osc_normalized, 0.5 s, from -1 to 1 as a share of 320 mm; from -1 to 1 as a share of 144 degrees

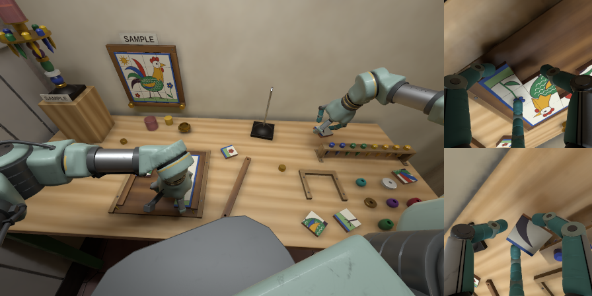R 476 -612 95, 35 -4 -93, -93 9 -36, 49, tips 0 -26 143, 33 13 146, -33 14 146. L 421 5 38, 23 10 -97, 40 90 19, 78, tips 0 46 147, 42 -23 146, -41 -24 146. Base. Head -21 47. Camera 99 -32 569, 63 -24 -73, -36 -93 0

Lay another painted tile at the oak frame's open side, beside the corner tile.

[0.074, 0.415, 0.029, 0.002, 0.003, -0.026, 0.52, 0.000, 0.000, 0.000, 0.000, 0.000, 0.000, 0.000, 0.000, 0.000, 0.045, 0.048, 0.104, 0.005, 0.003, -0.032, -0.08, 0.000, 0.000, 0.000, 0.000, 0.000, 0.000, 0.000, 0.000, 0.000, 0.000, 0.000, 0.000, 0.000, 0.000]
